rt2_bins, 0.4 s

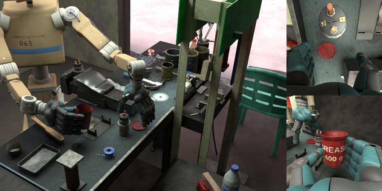R 747 218 138, 40 90 -18, 91 -38 15, 69, tips 0 -49 180, 43 46 183, 14 46 183, -14 46 183, -43 46 183. L 657 500 70, 5 -5 -100, -71 -71 0, 155, tips 0 92 180, 43 -89 183, 14 -89 183, -14 -89 183, -43 -89 183. Camera 2074 192 1094, -82 21 -53, 23 97 2

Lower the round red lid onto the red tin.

0 128 128 142 128 128 128 167 128 128 128 128 128 128 128 128 128 128 128 128 128 128 128 128 128 127 128 128 128 3 128 128 128 128 128 128 128 128 128 128 128 128 128 128 128
